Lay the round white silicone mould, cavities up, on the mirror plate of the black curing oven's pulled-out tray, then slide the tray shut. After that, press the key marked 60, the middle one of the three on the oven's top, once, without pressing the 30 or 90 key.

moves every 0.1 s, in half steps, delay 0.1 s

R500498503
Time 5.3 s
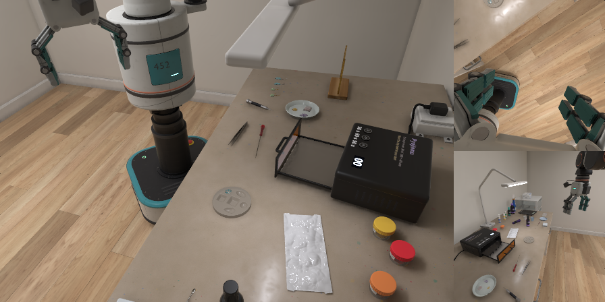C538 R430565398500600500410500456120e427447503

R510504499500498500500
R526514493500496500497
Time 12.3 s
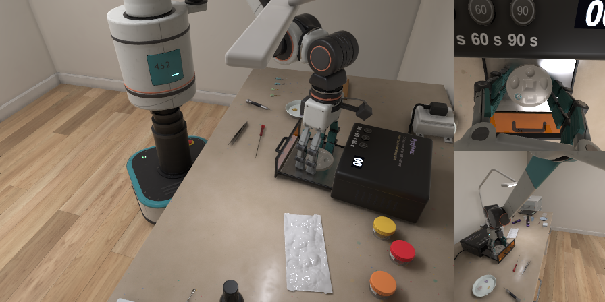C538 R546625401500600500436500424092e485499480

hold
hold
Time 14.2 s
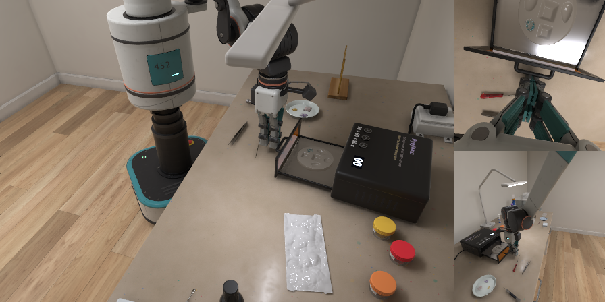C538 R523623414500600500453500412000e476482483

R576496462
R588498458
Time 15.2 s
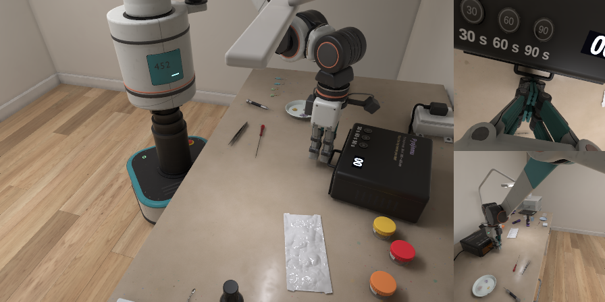C538 R549623400500600500453500412000e486500480

R492478507499500496500
R488456511496500493500
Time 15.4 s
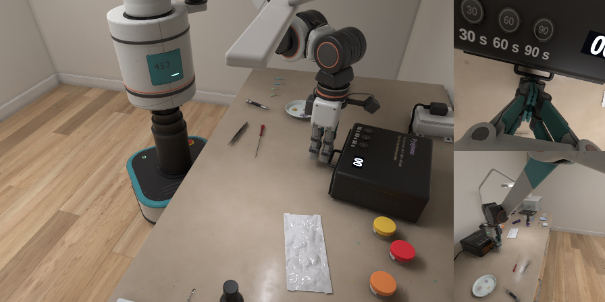C538 R549622400501600500453500412000e486498480

R504430510494500487500
R531416505491500481500
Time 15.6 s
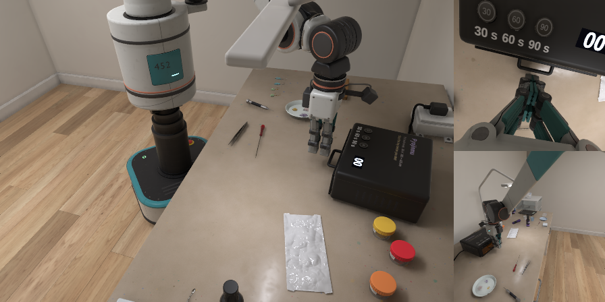C538 R549615401505600497453500412000e483490483

R555426497490500480500
R571448491490500480500
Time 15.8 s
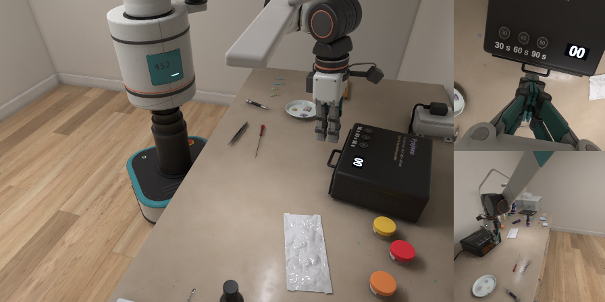C538 R555606401513599493453500412000e483485485

R586468486489500478500
R589482483489500475500
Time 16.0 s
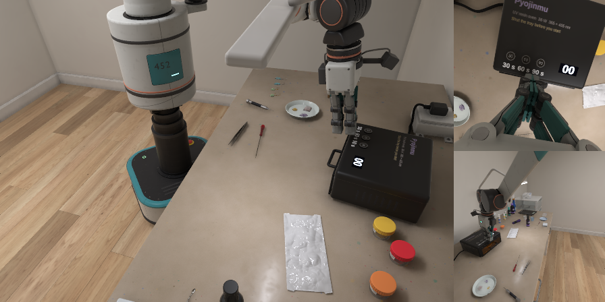C538 R564603399520597489453500412000e484486486

R569496488490500480500
R542506493494500487500
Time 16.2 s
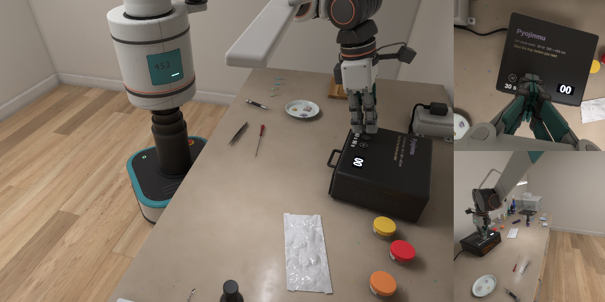C538 R573602397527595486453500412000e486488486

R519506497496500493500
hold
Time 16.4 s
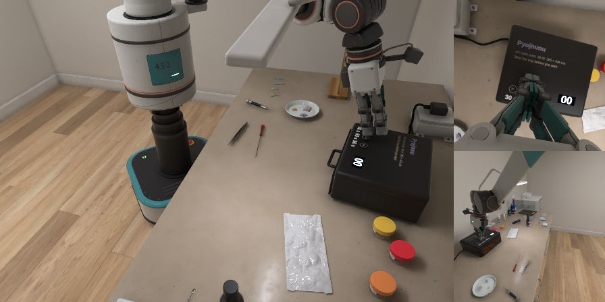C538 R575603397530594484453500412000e487489486

R497496500
hold
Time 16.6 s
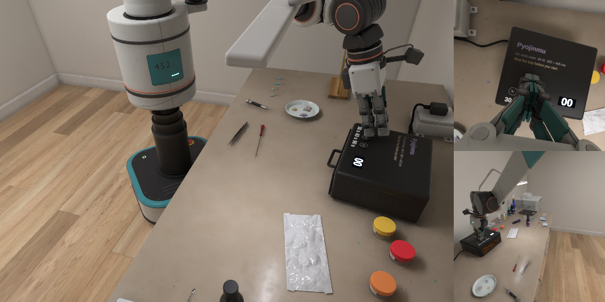C538 R575603397530594484453500412000e487489486

hold
hold
R497504503
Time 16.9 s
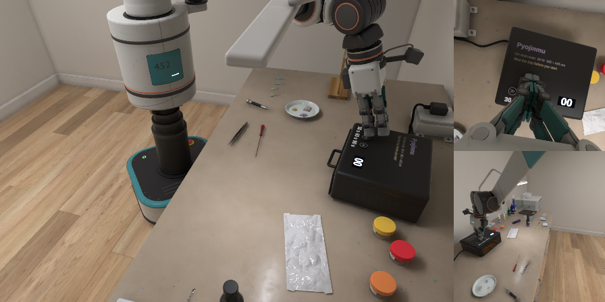C538 R575603396530594484453500412000e487489486

R497510503
R498510501
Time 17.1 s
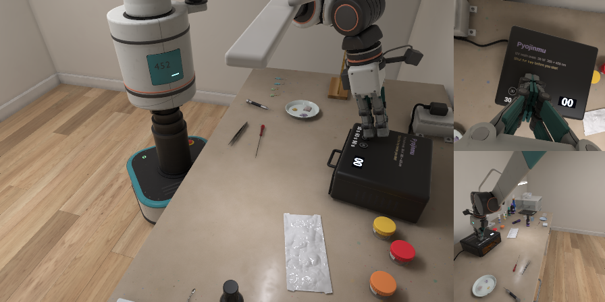C538 R575605397530594484453500412000e487490486

R498508501
hold
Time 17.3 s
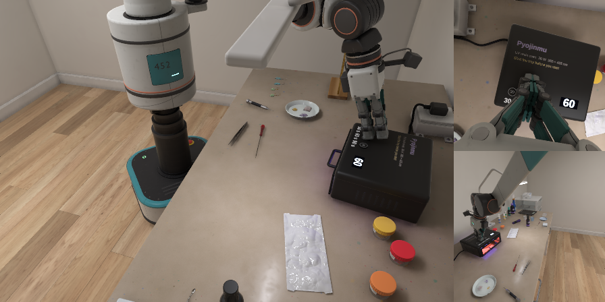C538 R575606397530594484453500412000e487490486

hold
R497494500
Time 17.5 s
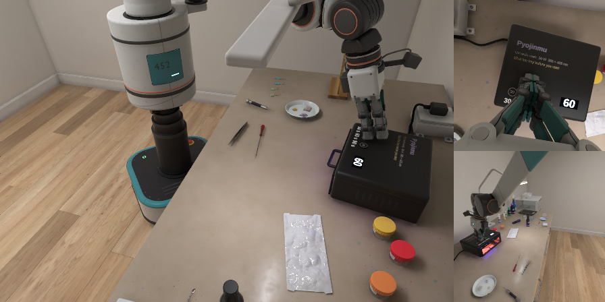C538 R575606397530594484453500412000e487490486

R494482502500500500534
R483468507
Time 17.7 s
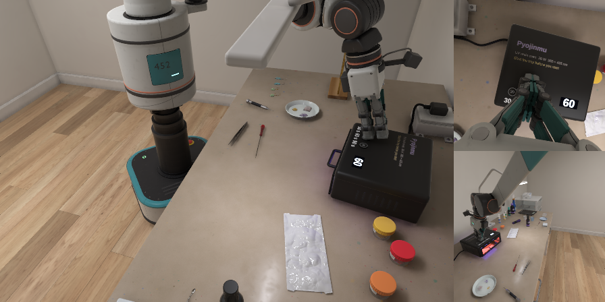C538 R575604397530594484453500412000e487489486

R471454515499500498540
R452448524500500500540
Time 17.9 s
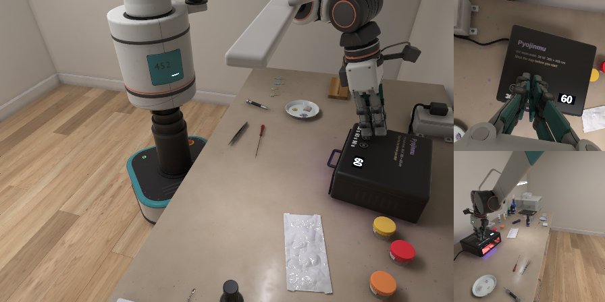C538 R572600398530594484453500412029e485484488

R436448530500500500540
R433452532500500500540
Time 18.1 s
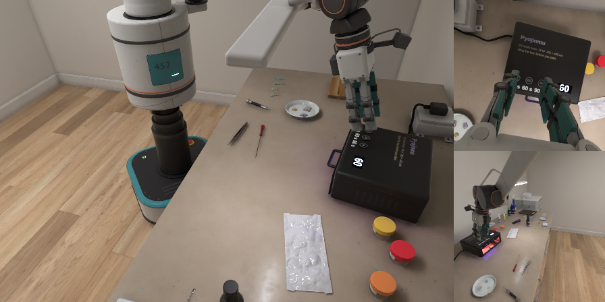C538 R566594402530594484453500412059e480476491

R440458531500500500540
R456470523500500500539
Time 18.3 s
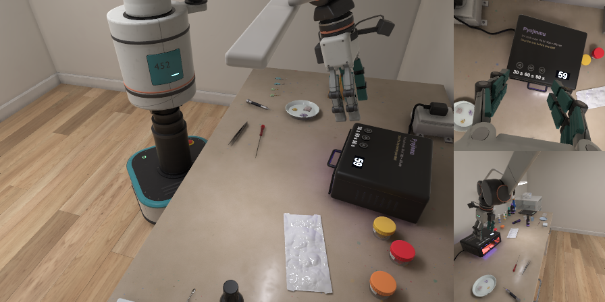C538 R559590406530594483453500412097e476470494

R471480512
R486490505
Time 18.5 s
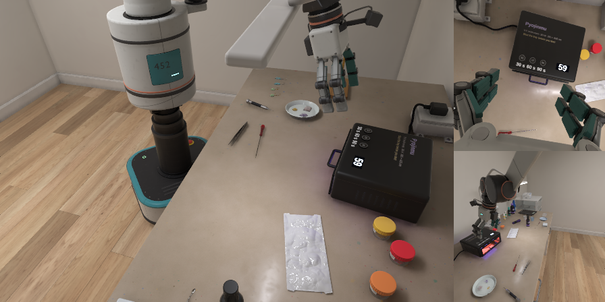C538 R556588407530594483453500412119e474467496

hold
hold
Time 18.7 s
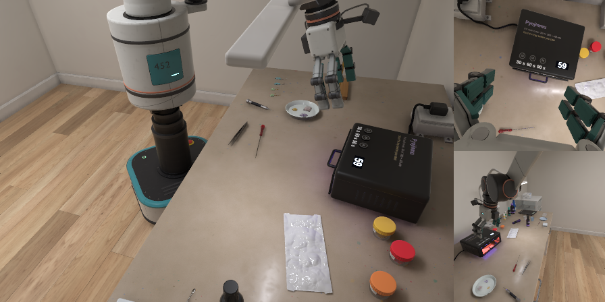C538 R556588407530594483453500412120e474466496

hold
hold
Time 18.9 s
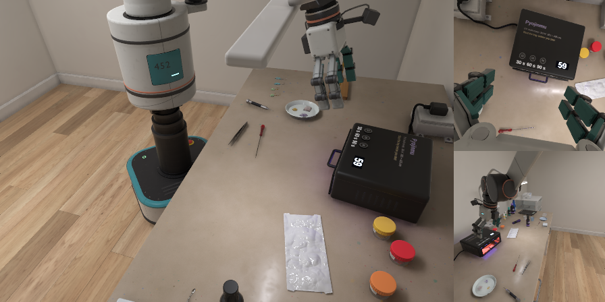C538 R556588407530594484453500412120e474467496

R496496501
hold
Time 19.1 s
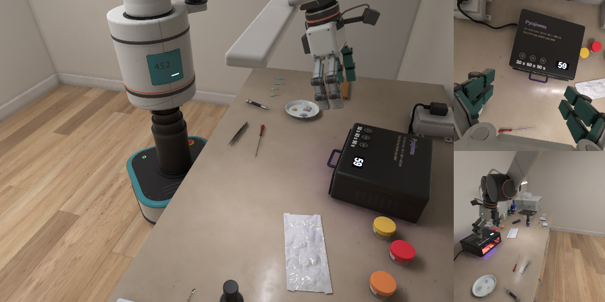C538 R556588407530594484453500412120e474466496

hold
hold
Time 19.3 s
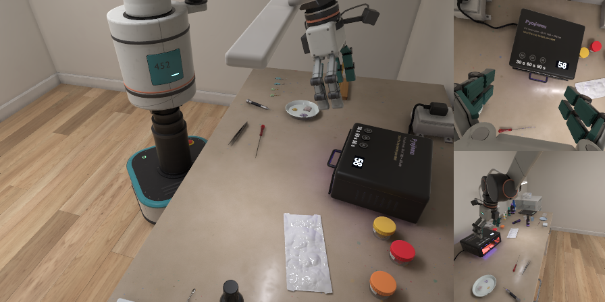C538 R555588407530594484453500412120e474466496

hold
R498496501
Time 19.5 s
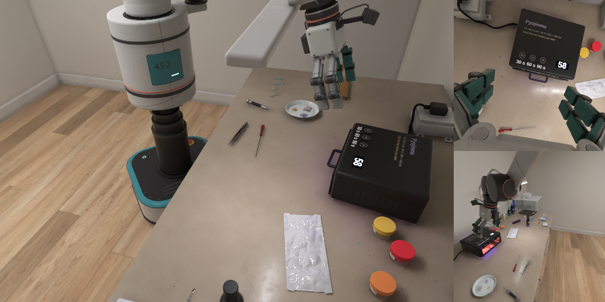C538 R555588407530594484453500412120e474466496

hold
hold
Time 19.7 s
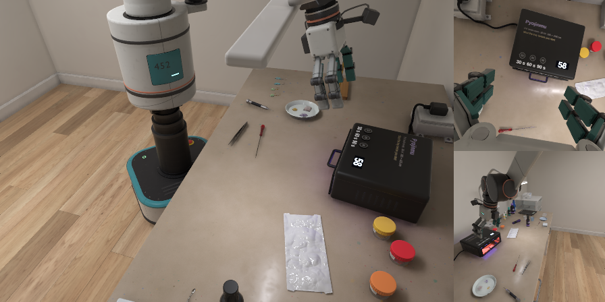C538 R556588407530594484453500412120e474466496

hold
hold
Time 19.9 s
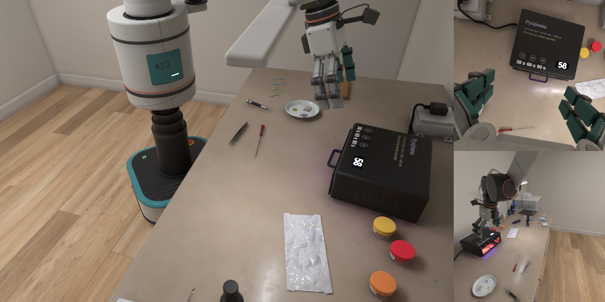C538 R556588407530594484453500412120e474466496

hold
hold
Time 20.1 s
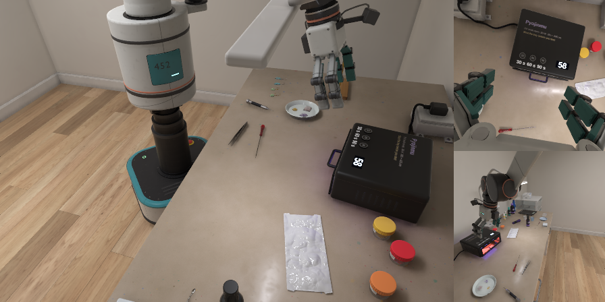C538 R556588407530594484453500412120e474466496

done
